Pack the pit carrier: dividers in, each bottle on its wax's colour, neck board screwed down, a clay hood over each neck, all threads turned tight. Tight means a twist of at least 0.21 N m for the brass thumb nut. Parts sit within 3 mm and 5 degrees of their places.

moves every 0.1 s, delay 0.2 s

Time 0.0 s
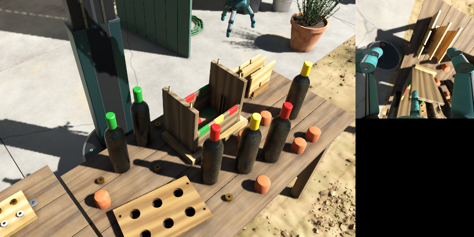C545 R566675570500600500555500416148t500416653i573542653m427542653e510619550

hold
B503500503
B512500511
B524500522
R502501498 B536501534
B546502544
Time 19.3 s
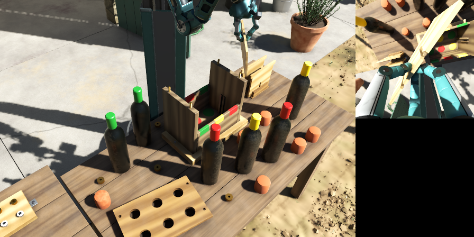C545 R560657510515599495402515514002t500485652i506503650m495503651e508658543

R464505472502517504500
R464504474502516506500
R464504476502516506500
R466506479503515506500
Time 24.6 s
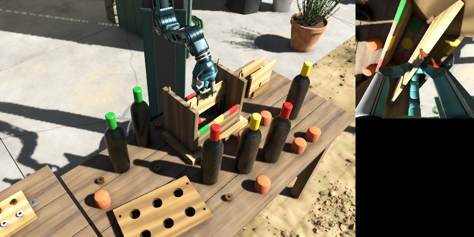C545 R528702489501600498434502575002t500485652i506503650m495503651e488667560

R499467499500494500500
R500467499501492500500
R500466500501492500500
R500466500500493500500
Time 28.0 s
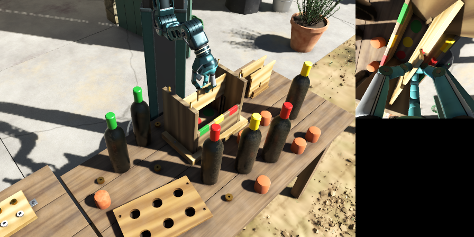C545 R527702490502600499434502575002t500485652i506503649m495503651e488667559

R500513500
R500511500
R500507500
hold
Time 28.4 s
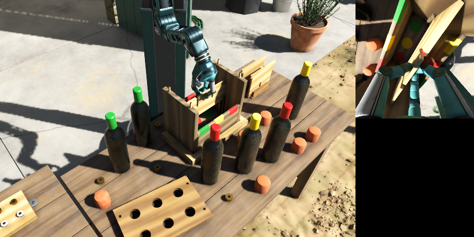C545 R528708489502600499435502576002t500485652i506503649m495503651e487667561

hold
hold
R500507500
R500517500
R500526501
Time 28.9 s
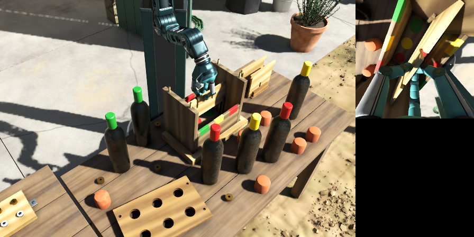C545 R528709489502600499435502576002t500485652i506503649m495503651e487667561

R500531500
R499533500
R499531500
R500524500
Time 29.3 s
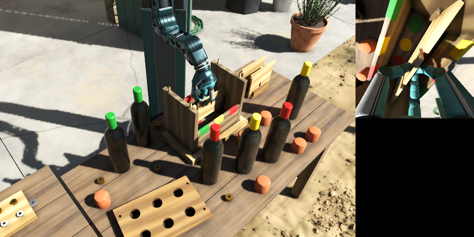C545 R528720489502600499435502576002t500485652i506503649m495503651e486667563

R500517500
R500511500
R500508500
R500504500
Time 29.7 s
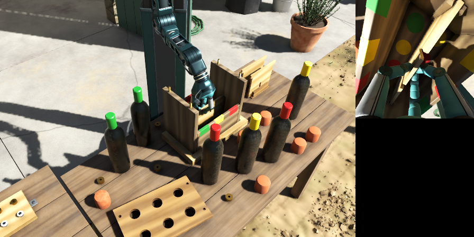C545 R527730489502600499435502576002t500485652i506503649m495503651e486667563

hold
R500503500500500500500
hold
R500502501
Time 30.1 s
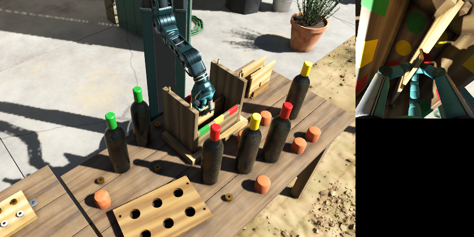C545 R528731489503600499435503576002t500485652i506503649m495503651e486667563

R499494501
R500484501
R500473500
R500467500
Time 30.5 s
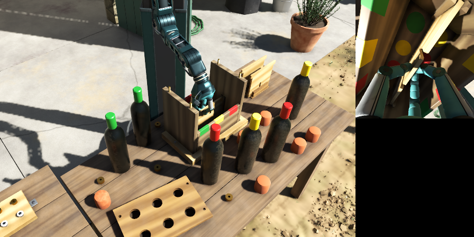C545 R527729489502600499435503576002t500485652i506503649m495503651e486668563

R499465500
R500466500
R500466500
R500466500
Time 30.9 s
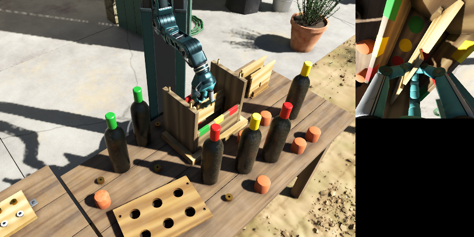C545 R527716490503600499435503576002t500485652i506503649m495503651e486667563

R500466500500499500500
R500467500500498500500
R500467500501496500500
R499467499501494500500
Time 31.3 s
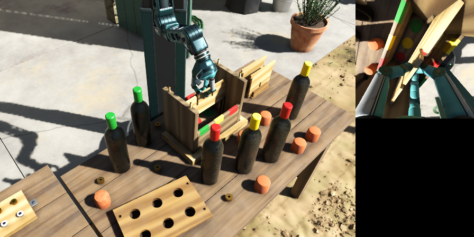C545 R527701490503600498434503575002t500485652i506503649m495503651e488667559

R500466499500492500500
R500466500500492500500
R500466500500493500500
R499467500500493500500
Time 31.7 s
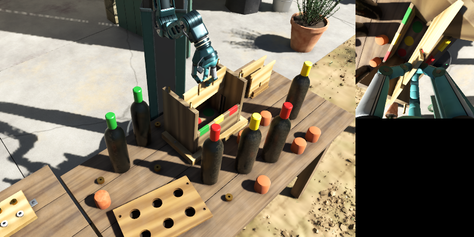C545 R527687489503600499427503569002t500485652i506503649m495503651e490665552

R499467500501494501500
R500468500501495501500
R500472499
R500479500
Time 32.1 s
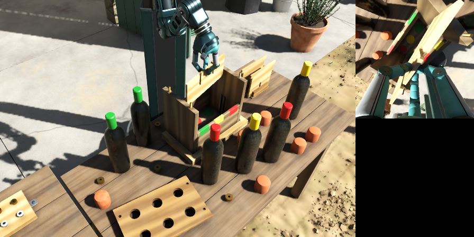C545 R527673489502600499421502562002t500485652i506503649m495503651e494661543

R500488500
hold
hold
hold
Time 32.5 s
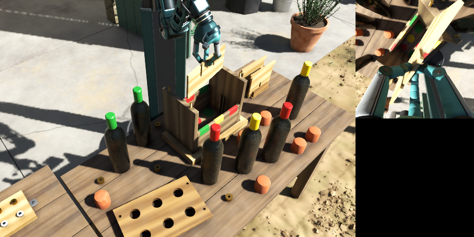C545 R527666489502600499420502560002t500485652i506503649m495503651e495659539

R500498500500500499500
R500496500
R500494500
R501495500
R501501501500500499500
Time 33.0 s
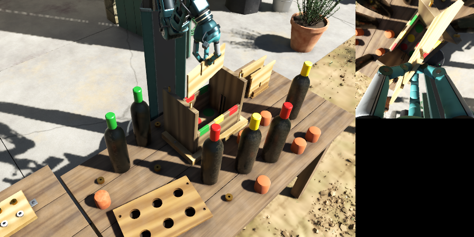C545 R527665489503600500420503560002t500485652i506503649m495503651e496659538

R500507501
R499507501
hold
hold
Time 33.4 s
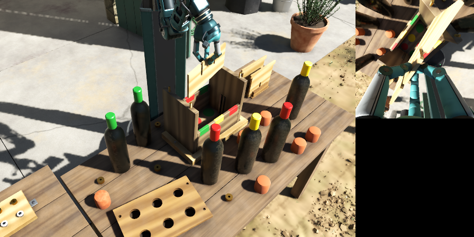C545 R527666490504600500420503560002t500485652i506503649m495503651e495660540

hold
R500507499499500501500
R500517499
R500527500500503501500
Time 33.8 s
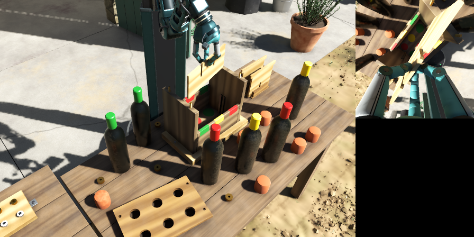C545 R527666489504600499420504560002t500485652i506503649m495503651e495660540

R500534500500505501500
R501540500500507500500
R501544501500509500500
R500545501499510500500
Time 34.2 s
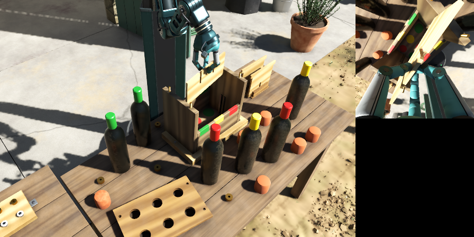C545 R527679489502600499423502564002t500485652i506503649m495503651e492664549

R500543501499510499500
R500535500499507499500
R501527500500504500500
R500520500
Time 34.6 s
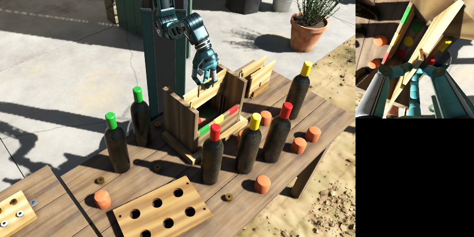C545 R528698489503600499433502574002t500485652i506503649m495503651e488667559

R500516500
R500513500
R500511500
R500507501
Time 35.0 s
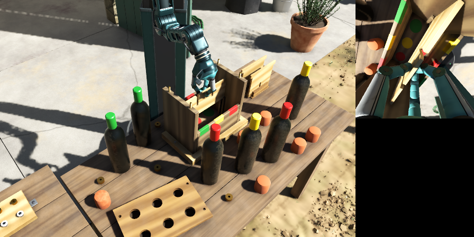C545 R528706489502600499435502576002t500485652i506503649m495503651e487667561

hold
hold
hold
R500507500
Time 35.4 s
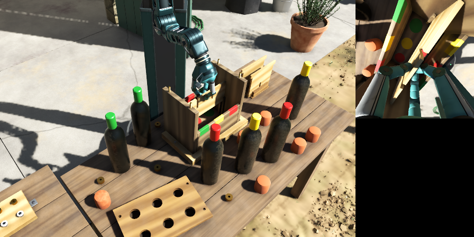C545 R528709489502600499435502576002t500485652i506503649m495503651e487667561

R500516500
R500526500
R500531500
R500533500
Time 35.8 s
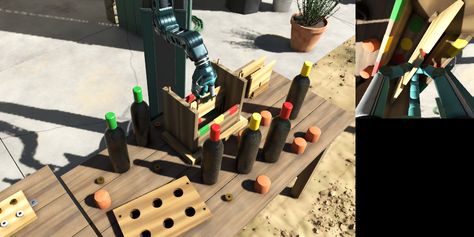C545 R528715489502600499435502576002t500485652i506503649m495503651e487667562

R500531500
R500524500
R499517500
R500511500
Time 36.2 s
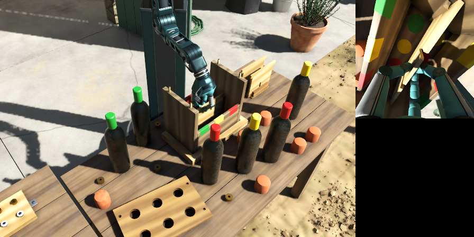C545 R528728489502600499435502576002t500485652i506503649m495503651e486667563

R500508500
hold
hold
R500503500500500500500
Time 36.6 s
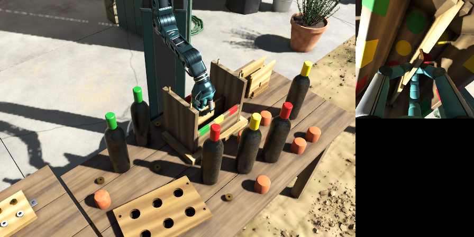C545 R528731489502600499435503576002t500485652i506503649m495503651e486667563

hold
R500502500
R500494500
R500484500
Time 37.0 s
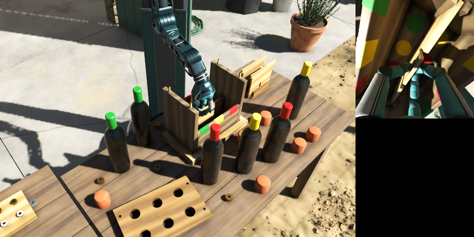C545 R528731489503600498435503576002t500485652i506503649m495503651e486667563

R500473500
R500467501
R500465501
R500465500
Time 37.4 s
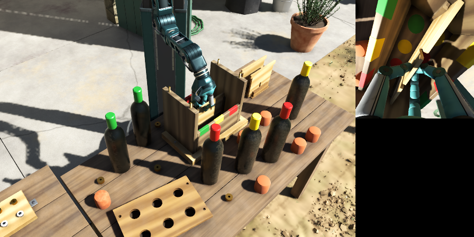C545 R528721489502600498435503576002t500485652i506503649m495503651e486668563

R500466499
R500466499
R500467500
R500467500500498500500
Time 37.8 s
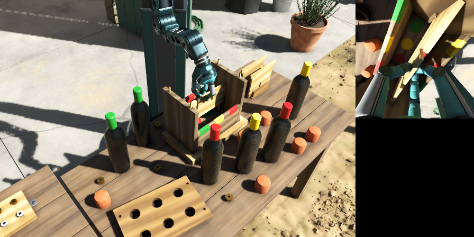C545 R528707489502600498435503576002t500485652i506503649m495503651e487667561

R500466500500496500500
R499466500500494500500
R499467500500493500500
R500467500501492500500
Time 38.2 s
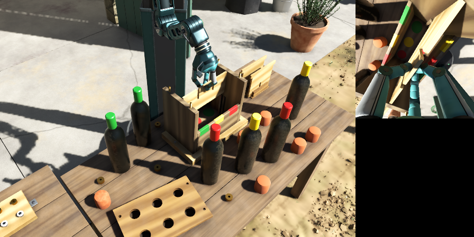C545 R527692489503600498431503572002t500485652i506503649m495503651e489666556

R500466499501492501500
R499466499500493501500
R499467500500494500500
R500468500500495500500
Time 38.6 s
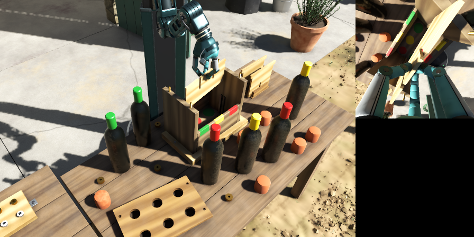C545 R527678489502600498423503564002t500485652i506503649m495503651e492663548

R500472500
R500478500
R500488500
hold
